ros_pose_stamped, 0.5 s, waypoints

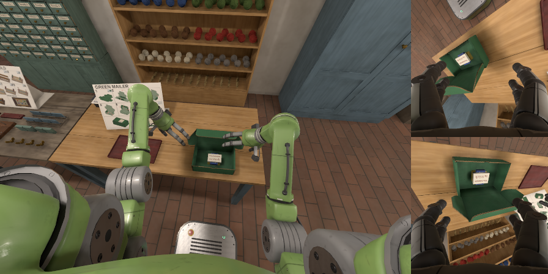R 479 -96 274, 29 38 -88, -14 93 35, 121, tips 19 -68 147, 18 69 147, -18 68 147, -18 -69 147. L 503 200 252, 1 -36 -93, 51 81 -31, 121, tips 18 69 147, 18 -69 146, -18 -69 146, -18 69 147. Base. Camera 102 9 853, 56 7 -82, 12 -99 0
right_pose: {position: {x: 0.4792, y: -0.0957, z: 0.2741}, orientation: {x: -0.043, y: 0.968, z: 0.187, w: 0.159}}
right_gripper: {position: 0.1209}
right_thumb: {thumb_x: 0.0186, thumb_y: -0.0683, thumb_z: 0.1469}
right_index: {index_x: 0.0184, index_y: 0.0686, index_z: 0.1469}
right_middle: {middle_x: -0.0184, middle_y: 0.0684, middle_z: 0.1468}
right_ring: {ring_x: -0.0184, ring_y: -0.0690, ring_z: 0.1468}
left_pose: {position: {x: 0.5034, y: 0.2001, z: 0.2520}, orientation: {x: 0.256, y: 0.949, z: -0.175, w: 0.052}}
left_gripper: {position: 0.1213}
left_thumb: {thumb_x: 0.0182, thumb_y: 0.0686, thumb_z: 0.1468}
left_index: {index_x: 0.0184, index_y: -0.0687, index_z: 0.1464}
left_middle: {middle_x: -0.0184, middle_y: -0.0689, middle_z: 0.1462}
left_ring: {ring_x: -0.0184, ring_y: 0.0688, ring_z: 0.1467}
base: {forward: 0.0000, left: 0.0000, turn_left: 0.000}

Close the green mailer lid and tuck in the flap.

right_pose: {position: {x: 0.5403, y: -0.1093, z: 0.2554}, orientation: {x: 0.058, y: 0.969, z: 0.235, w: 0.057}}
right_gripper: {position: 0.1252}
right_thumb: {thumb_x: 0.0186, thumb_y: -0.0706, thumb_z: 0.1469}
right_index: {index_x: 0.0184, index_y: 0.0700, index_z: 0.1469}
right_middle: {middle_x: -0.0184, middle_y: 0.0710, middle_z: 0.1468}
right_ring: {ring_x: -0.0184, ring_y: -0.0702, ring_z: 0.1468}
left_pose: {position: {x: 0.5420, y: 0.1434, z: 0.2508}, orientation: {x: -0.022, y: 0.971, z: -0.236, w: 0.036}}
left_gripper: {position: 0.1249}
left_thumb: {thumb_x: 0.0182, thumb_y: 0.0707, thumb_z: 0.1468}
left_index: {index_x: 0.0184, index_y: -0.0699, index_z: 0.1464}
left_middle: {middle_x: -0.0184, middle_y: -0.0701, middle_z: 0.1462}
left_ring: {ring_x: -0.0184, ring_y: 0.0700, ring_z: 0.1466}
base: {forward: 0.0001, left: 0.0000, turn_left: 0.000}
